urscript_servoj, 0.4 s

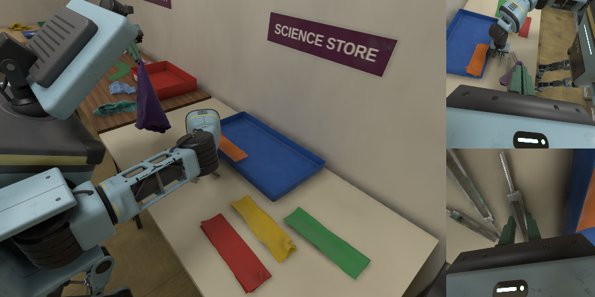R joints 120 1 -109 60 98 -77 -29, 591 -12 22, 1 -7 -100, 100 -5 1, 22. L joints 120 53 -48 85 129 -100 -42, 493 250 408, -5 -77 -64, -100 7 0, 2. Torso joints 368. Base. Camera 119 -638 714, 53 58 -62, 75 -66 2
servoj([2.0969, 0.0208, -1.9018, 1.0442, 1.7020, -1.3451, -0.5098]) # right
rq_move(204) # right
servoj([2.0888, 0.9164, -0.8318, 1.4906, 2.2602, -1.7370, -0.7331]) # left
rq_move(251) # left
set_torso([0.368])
set_base([0.000, 0.000, 0.0000])

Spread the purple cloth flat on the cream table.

rq_move(169) # right
rq_move(255) # left
set_base([0.000, 0.000, -0.0001])
